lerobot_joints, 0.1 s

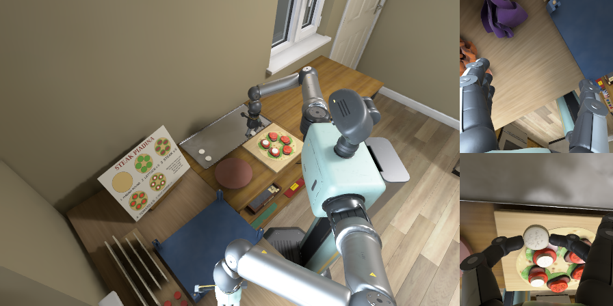R joints 87 103 -105 114 -76 -9 -131, 277 -564 78, -4 -5 -100, -63 -78 6, 33, tips 0 -26 129, 23 95 135, 0 25 130, -23 95 136. L joints -25 130 25 117 -67 29 -129, 450 367 296, 0 0 -100, 0 -100 0, 126, tips 0 76 145, 23 -74 147, 0 -74 147, -23 -74 147. Torso joints 805. Base. Camera 457 542 1216, -2 -64 -77, -100 3 1
{"right_j1.pos": 86.9, "right_j2.pos": 103.1, "right_j3.pos": -105.1, "right_j4.pos": 113.7, "right_j5.pos": -75.5, "right_j6.pos": -9.3, "right_j7.pos": -131.3, "right_grip.pos": 26, "right_thumb_x.pos": 0.0, "right_thumb_y.pos": -26.3, "right_thumb_z.pos": 128.5, "right_index_x.pos": 23.0, "right_index_y.pos": 95.3, "right_index_z.pos": 135.5, "right_middle_x.pos": 0.0, "right_middle_y.pos": 24.6, "right_middle_z.pos": 130.3, "right_ring_x.pos": -23.0, "right_ring_y.pos": 94.7, "right_ring_z.pos": 135.6, "left_j1.pos": -24.6, "left_j2.pos": 130.2, "left_j3.pos": 24.6, "left_j4.pos": 117.4, "left_j5.pos": -66.5, "left_j6.pos": 28.7, "left_j7.pos": -129.2, "left_grip.pos": 100, "left_thumb_x.pos": 0.0, "left_thumb_y.pos": 75.7, "left_thumb_z.pos": 144.9, "left_index_x.pos": 23.0, "left_index_y.pos": -74.1, "left_index_z.pos": 146.5, "left_middle_x.pos": 0.0, "left_middle_y.pos": -74.1, "left_middle_z.pos": 146.5, "left_ring_x.pos": -23.0, "left_ring_y.pos": -74.1, "left_ring_z.pos": 146.5, "t1.pos": 804.7, "forward.pos": 0.0, "left.pos": 0.0, "turn_left.pos": 0.0}

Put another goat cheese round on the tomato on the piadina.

{"right_j1.pos": 80.3, "right_j2.pos": 110.5, "right_j3.pos": -103.2, "right_j4.pos": 117.1, "right_j5.pos": -71.5, "right_j6.pos": -9.5, "right_j7.pos": -131.8, "right_grip.pos": 25, "right_thumb_x.pos": 0.0, "right_thumb_y.pos": -25.6, "right_thumb_z.pos": 129.0, "right_index_x.pos": 23.0, "right_index_y.pos": 98.2, "right_index_z.pos": 132.9, "right_middle_x.pos": 0.0, "right_middle_y.pos": 23.8, "right_middle_z.pos": 130.6, "right_ring_x.pos": -23.0, "right_ring_y.pos": 95.1, "right_ring_z.pos": 134.9, "left_j1.pos": -25.3, "left_j2.pos": 130.0, "left_j3.pos": 24.5, "left_j4.pos": 117.5, "left_j5.pos": -66.1, "left_j6.pos": 28.0, "left_j7.pos": -128.9, "left_grip.pos": 100, "left_thumb_x.pos": 0.0, "left_thumb_y.pos": 75.7, "left_thumb_z.pos": 144.9, "left_index_x.pos": 23.0, "left_index_y.pos": -74.1, "left_index_z.pos": 146.5, "left_middle_x.pos": 0.0, "left_middle_y.pos": -74.1, "left_middle_z.pos": 146.5, "left_ring_x.pos": -23.0, "left_ring_y.pos": -74.1, "left_ring_z.pos": 146.5, "t1.pos": 810.3, "forward.pos": -0.1, "left.pos": 0.0, "turn_left.pos": 0.0}
